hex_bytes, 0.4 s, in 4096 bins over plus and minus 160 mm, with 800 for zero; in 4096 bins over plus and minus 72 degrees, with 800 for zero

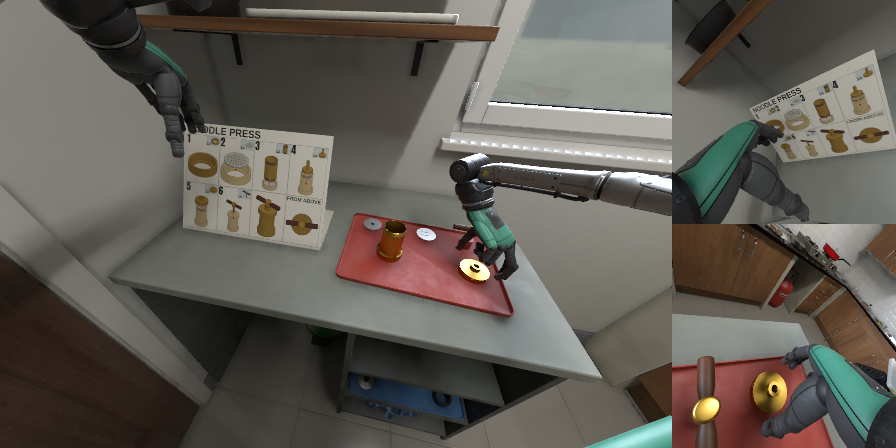R 361 394 367, 0 100 0, 55 1 -83, 87, tips 15 -4 124, 24 98 125, 6 98 126, -10 41 66, -21 39 59. L -243 131 385, 0 100 0, 21 0 -98, 96, tips 15 12 123, 21 -106 124, 4 -106 125, -13 -107 122, -28 -104 102. Base. Camera 449, 2 63 78, 100 -4 0

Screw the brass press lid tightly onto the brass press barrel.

80D82596D8087F38004368038538017FF7968007FF7AF800800800800800800800800800800800800800000800800800800800800800800800800800800800800800800800800
